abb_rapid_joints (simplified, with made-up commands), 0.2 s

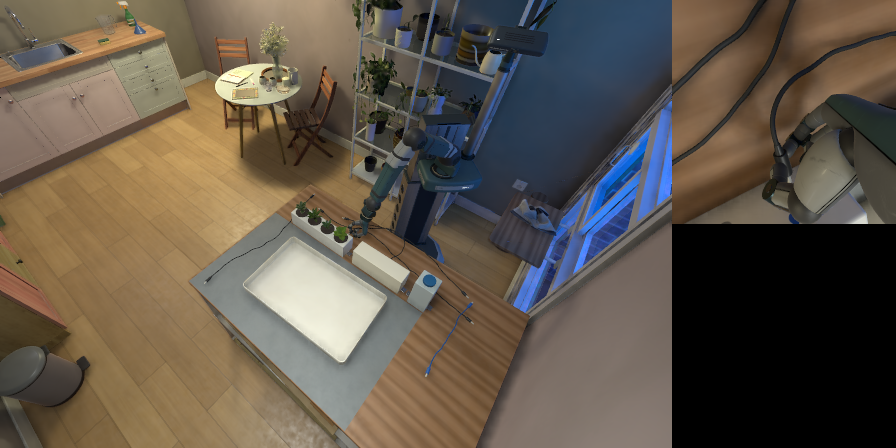R joints 63 50 107 1 -133, 278 -515 858, -9 -81 -58, 40 50 -77, 3, tips 18 33 106, 18 58 108, 7 44 64. Torso joints 708. Base. Camera 1271 -690 2159, -63 6 -77, 8 100 2
MoveAbsJ [63.5,49.7,107.1,0.5,-133.0], v10, fine, tool0;
g_MoveTo 2.9;
Set_thumb [18.1,33.2,106.4];
Set_index [18.4,57.9,107.6];
Set_middle [6.7,44.4,63.7];
Set_torso [707.5];
Set_base [0.0,0.0,0.0];

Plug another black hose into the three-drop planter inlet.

MoveAbsJ [63.2,50.3,105.5,2.8,-135.2], v50, fine, tool0;
g_MoveTo 0.0;
Set_thumb [17.7,34.5,105.1];
Set_index [18.6,54.8,106.2];
Set_middle [6.7,44.5,63.8];
Set_base [-0.3,0.0,0.0];
